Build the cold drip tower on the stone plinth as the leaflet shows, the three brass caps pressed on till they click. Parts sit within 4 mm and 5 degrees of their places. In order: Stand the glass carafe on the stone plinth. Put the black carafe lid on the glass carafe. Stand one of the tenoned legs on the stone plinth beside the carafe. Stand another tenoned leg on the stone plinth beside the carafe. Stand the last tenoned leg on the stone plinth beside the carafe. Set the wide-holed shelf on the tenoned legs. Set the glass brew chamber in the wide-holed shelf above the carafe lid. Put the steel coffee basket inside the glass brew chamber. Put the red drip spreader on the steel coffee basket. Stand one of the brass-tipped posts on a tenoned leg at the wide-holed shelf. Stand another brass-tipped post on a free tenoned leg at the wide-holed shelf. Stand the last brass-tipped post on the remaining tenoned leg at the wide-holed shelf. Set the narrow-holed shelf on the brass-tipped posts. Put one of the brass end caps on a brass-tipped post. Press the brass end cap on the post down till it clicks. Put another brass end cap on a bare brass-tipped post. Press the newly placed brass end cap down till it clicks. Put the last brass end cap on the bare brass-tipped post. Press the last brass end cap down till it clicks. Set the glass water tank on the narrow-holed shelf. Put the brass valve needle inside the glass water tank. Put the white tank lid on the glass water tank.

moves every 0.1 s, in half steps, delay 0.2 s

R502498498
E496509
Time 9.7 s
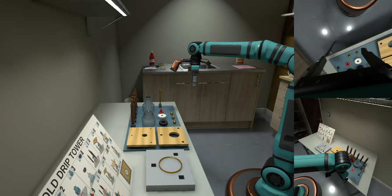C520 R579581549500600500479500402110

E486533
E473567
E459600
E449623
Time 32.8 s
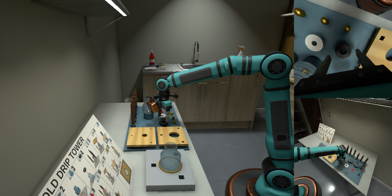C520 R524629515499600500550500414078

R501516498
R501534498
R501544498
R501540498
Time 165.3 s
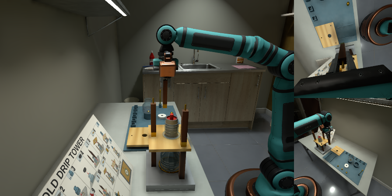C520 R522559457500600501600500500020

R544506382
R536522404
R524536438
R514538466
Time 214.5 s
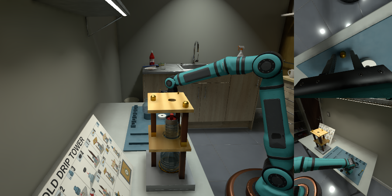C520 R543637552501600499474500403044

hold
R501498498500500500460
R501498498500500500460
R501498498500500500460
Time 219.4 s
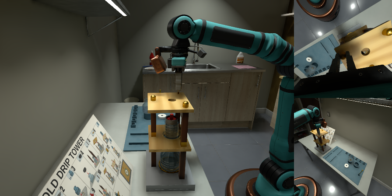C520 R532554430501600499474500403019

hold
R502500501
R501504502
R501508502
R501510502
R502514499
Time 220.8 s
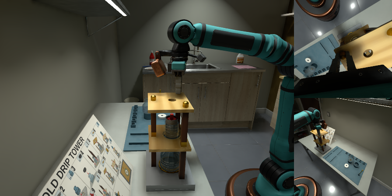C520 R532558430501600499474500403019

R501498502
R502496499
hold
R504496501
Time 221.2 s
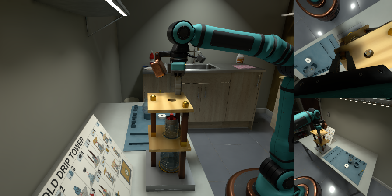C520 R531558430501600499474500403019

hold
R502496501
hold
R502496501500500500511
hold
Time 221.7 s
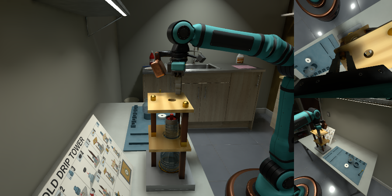C520 R532558430501600499474500403019

R502498501
hold
R502492501
R502480501
R502470501
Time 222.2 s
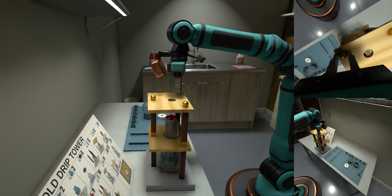C520 R531558430502600499474500403030

R502466501
R502470501
R502480501
hold
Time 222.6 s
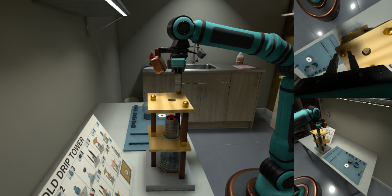C520 R531554430501600499474500403030

hold
hold
R504496501500500500470
hold
hold
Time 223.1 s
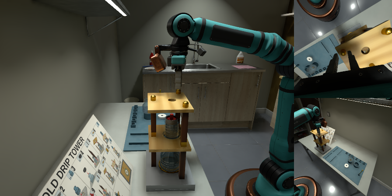C520 R532552430502600499474500403030

R502498499
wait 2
R502500501
R502504501
R502508501
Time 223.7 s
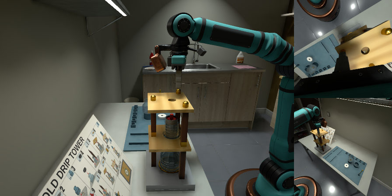C520 R532552430502600500474500403000

R502512501
R502514501
R502518501
R501522502
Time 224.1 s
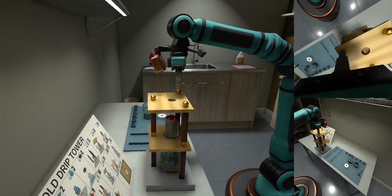C520 R532553430502600500474500403000

R500526500
R500528500
hold
hold
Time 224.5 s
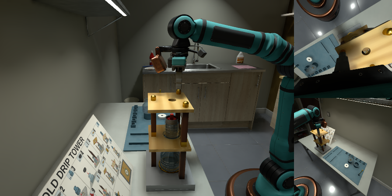C520 R532553430501600499474500403000

hold
R500506500
R499484502
R497462513
R496446532501500502500
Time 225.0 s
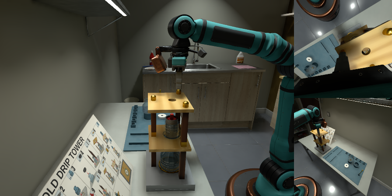C520 R532553430501600499474500403000

R488456563502500506500
R479486593502500508500
R472516613503500510500
R469536622504500514500
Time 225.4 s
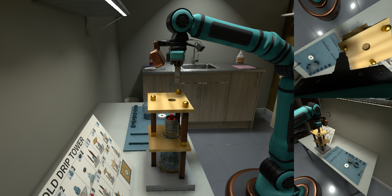C520 R530547435500600500474500403000

R467544625504500515500
R467548625505500517540
R467550625505500519540
R467552625507500519540
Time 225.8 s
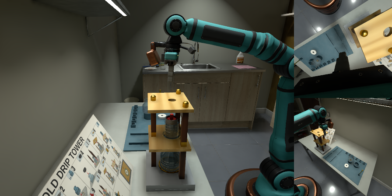C520 R525552454494600501474499403000

R467552625508500521540
R465552625508500521532
R465550625506500521500
R465550625506500521500
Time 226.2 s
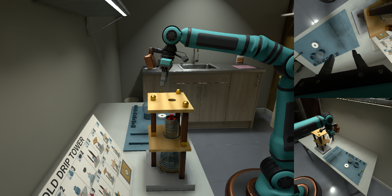C520 R519561474484599504474499403067

R465550625508500521500
R467550625508500521500
R466550623508500521500
R466550623505500519500
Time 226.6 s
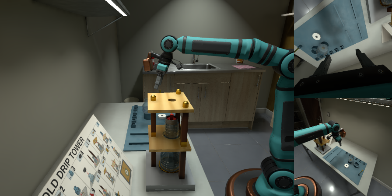C520 R513570495473596506475499403078

R464550623505502519500
R466552625506502517500
R467554620507500517500
R468560614506500515500
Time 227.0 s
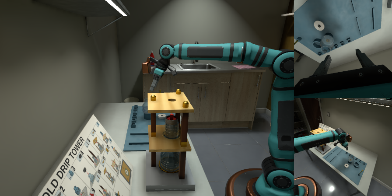C520 R507578516462592509475499403078

R473566594504500514500
R480566574
R489558546502500506500
R496546524503500503500
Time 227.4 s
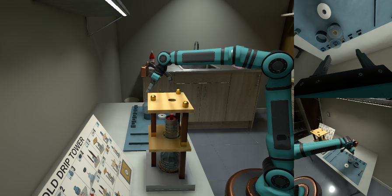C520 R501588535455588511475499403078

R498528509
hold
hold
hold
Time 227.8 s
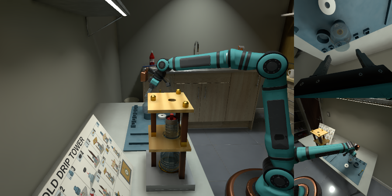C520 R499597542452587512475500403078

hold
hold
hold
R500496494
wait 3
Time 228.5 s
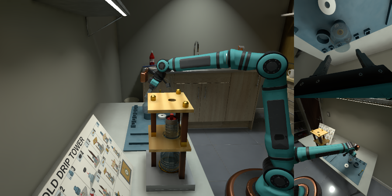C520 R499598541452587513475500403078

hold
R503520497
R503542497
R503552497
R502546499
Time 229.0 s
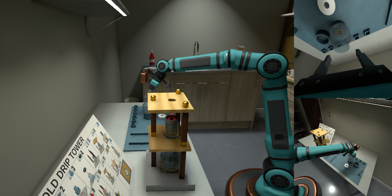C520 R499599541452587513475500403078

R502530499
hold
hold
hold
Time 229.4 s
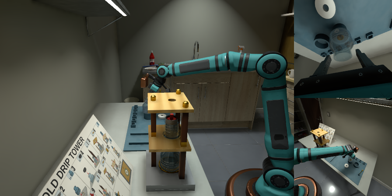C520 R499607541452587512475500403078

R501496498500500500469
hold
hold
hold
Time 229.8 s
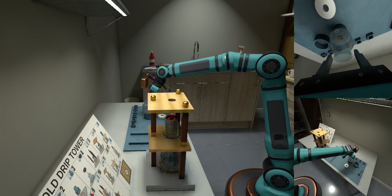C520 R499607541452587512475500403057

R501494498
R501476498500500500493
R501456498
R503434497
R503418495
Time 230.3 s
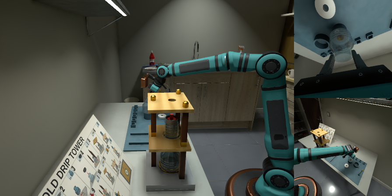C520 R499606541453587512475500403053

R505404480
R508394461
R513392432
R518398410
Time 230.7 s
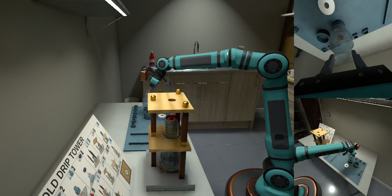C520 R500593540453587512475500403053

R519406393
R521416385
R523422382
R522424380
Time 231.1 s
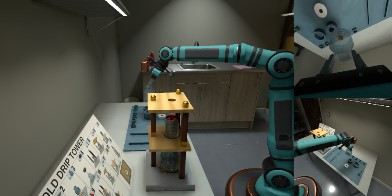C520 R502577525453587513474500403053

R522424380
R522424380
R522422380
R522424380
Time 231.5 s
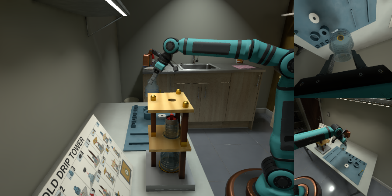C520 R506564505453587513474500403053

R522424382
R522424382
R522424382
R522424382
